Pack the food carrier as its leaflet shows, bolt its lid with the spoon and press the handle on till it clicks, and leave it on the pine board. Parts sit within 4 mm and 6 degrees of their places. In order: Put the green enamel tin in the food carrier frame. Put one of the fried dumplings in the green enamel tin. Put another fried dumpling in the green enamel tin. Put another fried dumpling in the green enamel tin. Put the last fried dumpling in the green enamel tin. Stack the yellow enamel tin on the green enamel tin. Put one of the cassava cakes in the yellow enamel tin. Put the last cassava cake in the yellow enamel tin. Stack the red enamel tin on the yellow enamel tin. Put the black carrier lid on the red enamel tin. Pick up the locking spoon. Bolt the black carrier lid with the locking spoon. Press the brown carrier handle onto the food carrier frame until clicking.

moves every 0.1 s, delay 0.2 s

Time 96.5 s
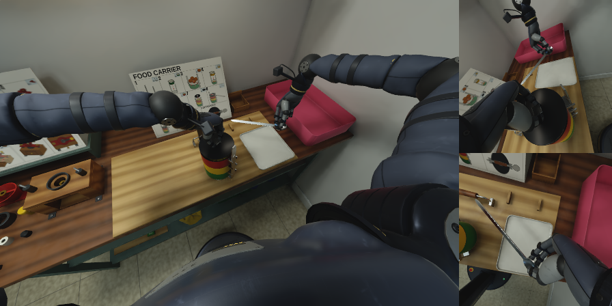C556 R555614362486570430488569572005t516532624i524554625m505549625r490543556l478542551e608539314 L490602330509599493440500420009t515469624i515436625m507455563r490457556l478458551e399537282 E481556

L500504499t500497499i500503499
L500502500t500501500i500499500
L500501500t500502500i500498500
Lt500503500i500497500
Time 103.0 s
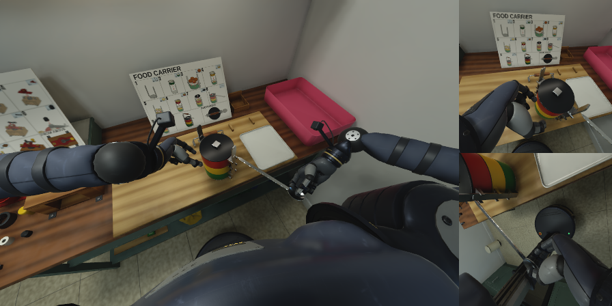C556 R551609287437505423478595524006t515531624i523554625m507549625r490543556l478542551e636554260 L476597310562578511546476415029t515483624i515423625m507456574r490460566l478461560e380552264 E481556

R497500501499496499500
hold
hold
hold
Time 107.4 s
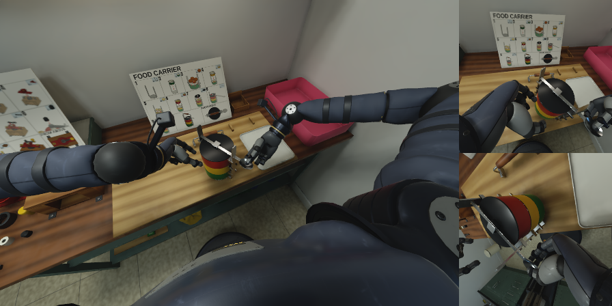C556 R516610313439507421482596523006t515531624i523554625m507549625r490543556l478542551e614548309 L476597310562578511546476415029t515483624i515423625m507456574r490460566l478461560e380552264 E481556

hold
R497500502
R494500504
R493500505
R494500504t500506498m499496498
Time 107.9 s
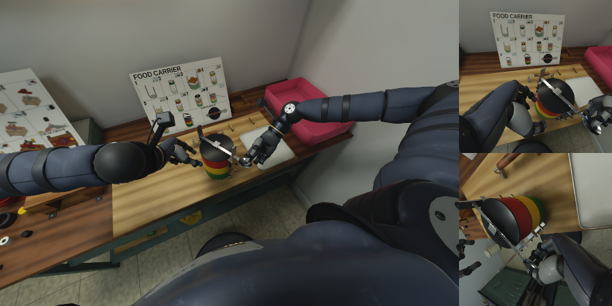C556 R515610314439507421482596523006t515531624i523554625m507549625r490543556l478542551e613548310 L476597310562578511546476415029t515483624i515423625m507456574r490460566l478461560e380552264 E481556

R496500503t500502500i500499500m500499500
Rt500499500i500501500m500501500
Rt500498500i500502500m500502500
Rt500497500i500504500m500504500
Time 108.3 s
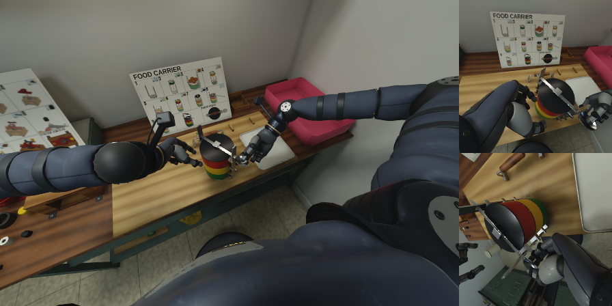C556 R513610315439507421482596523006t516530624i523554625m506549625r490543556l478542551e611548312 L476597310562578511546476415029t515483624i515423625m507456574r490460566l478461560e380552264 E481556

Rt500496500i500505500m500505500
Rt500492500i500511501m500517500r500498504l501498502
Rt500496500i500510501m500515500l500499503
Rt500500499i501509500r500498507l501498505
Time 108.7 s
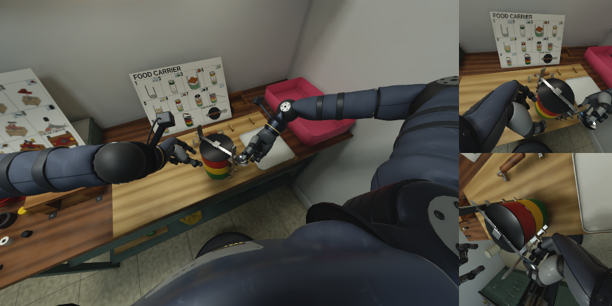C556 R513610316439507421482596523013t516527625i523557625m507553625r490543556l478542551e611548312 L476597310562578511546476415029t515483624i515423625m507456574r490460566l478461560e380552264 E481556

Rt500502500i501504500r500500504l500499503
Rr500500502l501498503
Rr500500502l500499503
hold
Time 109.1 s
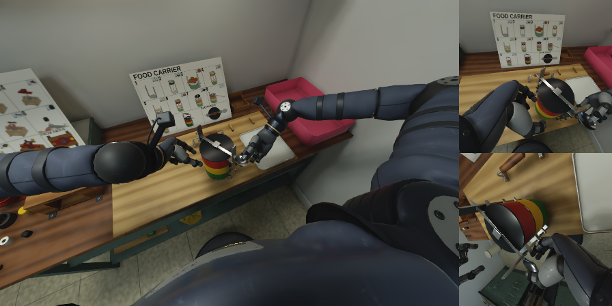C556 R513610316439507421482596523029t516524624i524568625m507568625r490541562l479540556e611548312 L476597310562578511546476415029t515483624i515423625m507456574r490460566l478461560e380552264 E481556

hold
Rr500500502l500500501
hold
hold
Rr500499501
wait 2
Lt500501500i500498500m499500501
Lt500507501i501491501m499499511
Lt500517501i504481501m498486535
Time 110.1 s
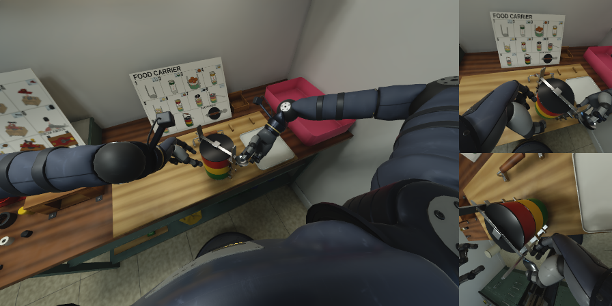C556 R513610316439507421482596523029t515525625i524569625m507568625r490540566l478539559e611548312 L476597310562578511546476415029t515483624i515423625m507456574r490460566l478461560e380552264 E481556

Lt500524500i506479500m499463547
Lt501522498i506483499m501443538
Li505489498m502451517
Lm502471502
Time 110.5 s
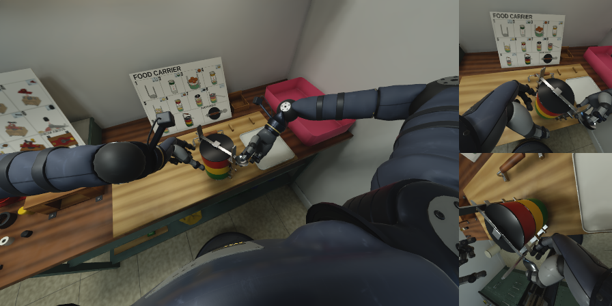C556 R513610316439507421482596523029t515525625i524569625m507568625r490540566l478539559e611548312 L476597310562578511546476415070t514503625i520402626m504434617r490460566l478461560e380552264 E481556

hold
hold
R504499502 L496502506t500499500i500503501m500501500
R509499505 L492504513501501500500t500495502i500506502m500504501r500500499l501500499
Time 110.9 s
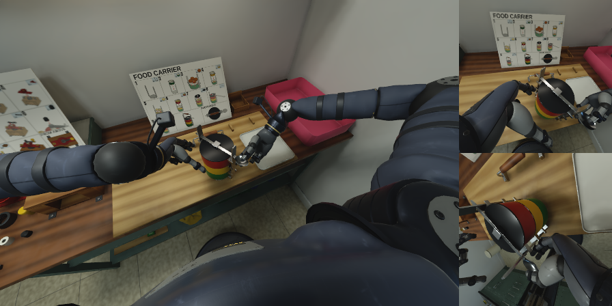C556 R513610316439507421482596523029t515525625i524569625m507568625r490540566l478539559e611548312 L476597310562578511546476415096t515512623i524394624m507395625r490460566l478461560e380552264 E481556

R515498511 L486507523502502500500t499493501i500506501m500504500r499500500l501500500
R519496515500501500500 L480509532502502499500t499492501i500509500m500508500r500500501
R520490520501502499500 L476510538502502499500t500495500i500505499m500510499r500500501e494502490
R518484524503503499500 L475511539503502500500t500493500i500506499m500507500e496500494
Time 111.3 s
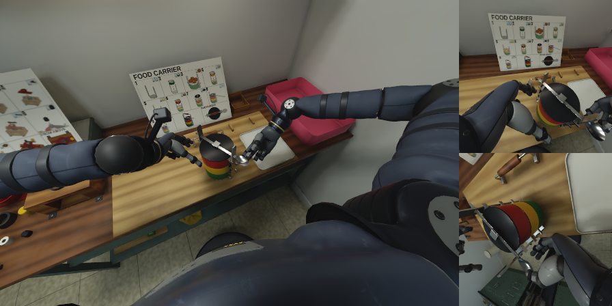C556 R518609319439508421482596523029t515525625i524569625m507568625r490540566l478539559e612548311 L472599318562578511544477413093t515507624i523401626m507398626r490460566l479461559e378553262 E481556

R513476528506505499500 L475511540504502500500t500493500i500505500m500505500e498501497
R509469530507507499500 L476511540503502499500i500506500m500509500
R507466530507507498500 L479512539503502499500t500495498i500506500m500505500
R506470528507507498500 L485515538504502500500t500491499i500509500m500508500
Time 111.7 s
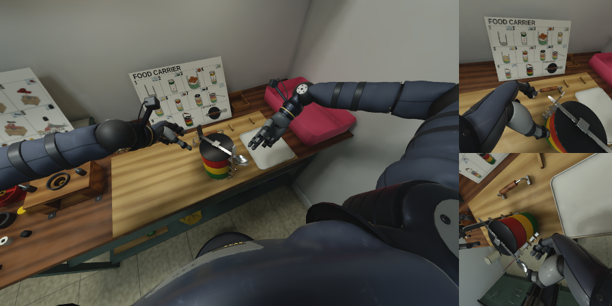C556 R524601330434513426485594530029t515525625i524569625m507568625r490540566l478539559e616546306 L461603335563577512541480411074t515498625i523409625m507407625r490460567l479461560e377553258 E481556

R505477522505505499500e502492497 L498519535504503500500t500489500i500506500
R503485514503503500500e500492499 L511524532504503499500i500509500m500509500
R502492507502502500500 L521527530504503499500i500505500m500510500
L526529528504502500500t500497500i500505500m500505500e526519526
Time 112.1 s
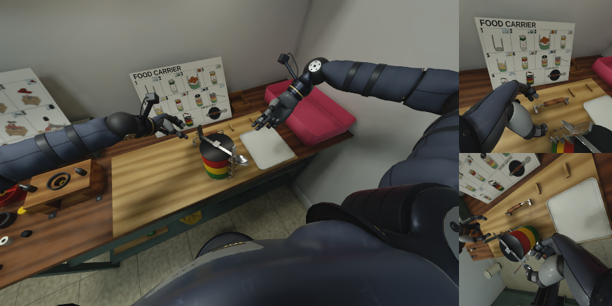C556 R527590341428521434491592539029t515525625i524569625m507568625r490540566l478539559e618542304 L458611351564575513537484408056t515488624i523418625m507416625r490460567l479461560e380557263 E481556

L527527526504502500500t500497500i500504500m500504500
L526526524503502499500t500496500m500502500
L520520518503502499500t500501500i501500500m500501500
L513512512t500496500i500502500m500503500r500500499
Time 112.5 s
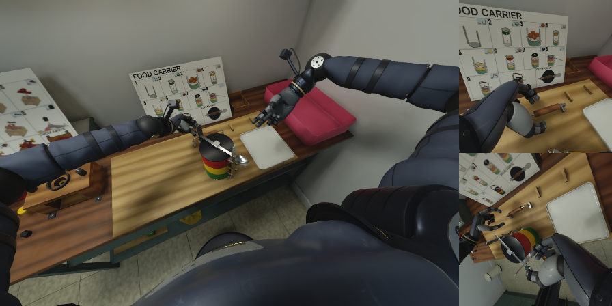C556 R527588342427522435491591540029t515525625i524569625m507568625r490540566l478539559e618541304 L467622363565574514533488406045t515484624i523424625m506424625r490460567l479461560e390564273 E481556

L507506506t500498500i500501500m500501500
Lt500496500i500502500m500502500
Lt500499500m500499500
hold
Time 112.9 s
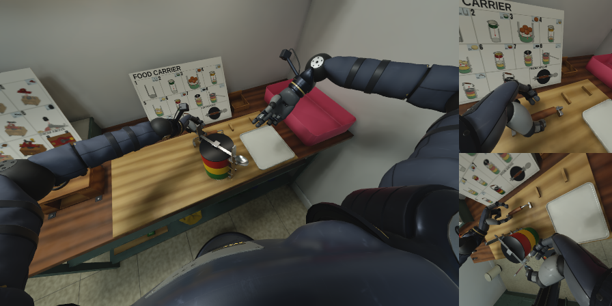C556 R527588342427522435491591540029t515525625i524569625m507568625r490540566l478539559e618541304 L472627367566574514531490405040t515481624i524426625m506426625r490460566l479461559e397569278 E481556

L499499499
L497494496499501500500i500499500
L494486491498502500500
L489476484496502500500
L485467479495503500500e479468489
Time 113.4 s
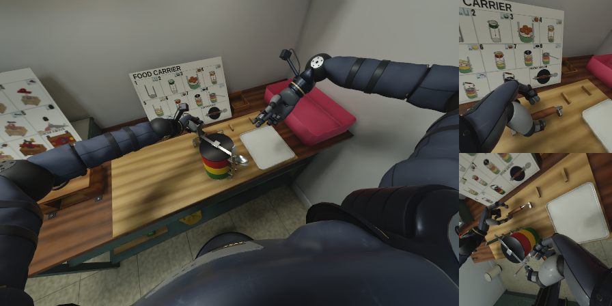C556 R527588342427522435491591540029t515525625i524569625m507568625r490540566l478539559e618541304 L472626367566574514531490405039t515480624i524426625m506426625r490460566l479461559e396569277 E481556

L485465477495504499500e479466487
L487469478495504499500
L494479482496503500500
L501488487
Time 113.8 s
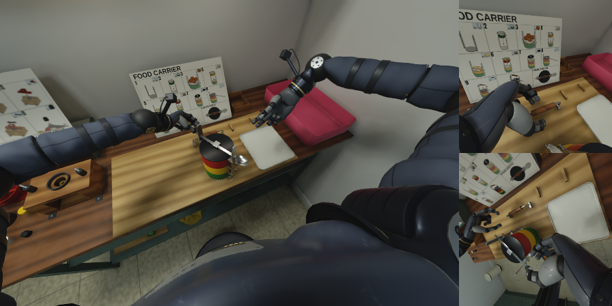C556 R527588342427522435491591540029t515525625i524569625m507568625r490540566l478539559e618541304 L466614359567574507527484405040t515480624i524425625m506426625r490460566l479461559e388558273 E481556

L505495492499501500500
L505498496
L504500497
hold
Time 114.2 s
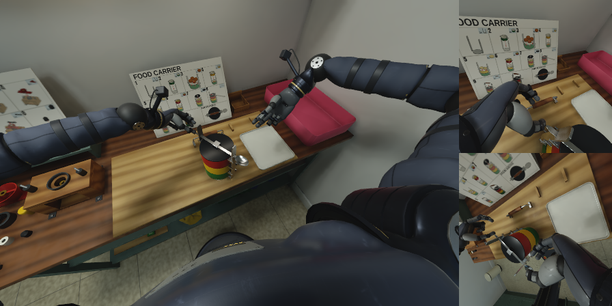C556 R527589342427522435491591540029t515525625i524569625m507568625r490540566l478539559e618541304 L466608352567574503525481405040t515480624i524425625m506426625r490460566l479461559e385553270 E481556

L501500499
hold
hold
L498500502
L496501504
